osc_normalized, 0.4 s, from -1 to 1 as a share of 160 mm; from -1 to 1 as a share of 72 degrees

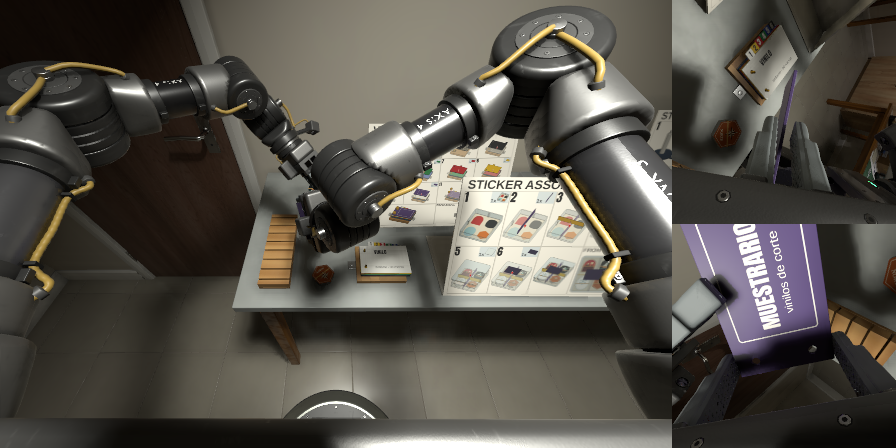R 495 63 193, 62 37 -69, -64 -26 -72, 84. L 555 23 214, -38 -61 -69, -63 -38 68, 14. Base. Head 0 50. Camera 127 0 617, 64 0 -77, 0 -100 0

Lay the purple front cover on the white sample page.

[0.002, -0.174, -0.152, -0.033, 0.151, -0.063, -0.35, 0.006, 0.236, 0.207, 0.014, -0.008, 0.000, 0.75, 0.000, 0.000, 0.000, 0.000, 0.000]
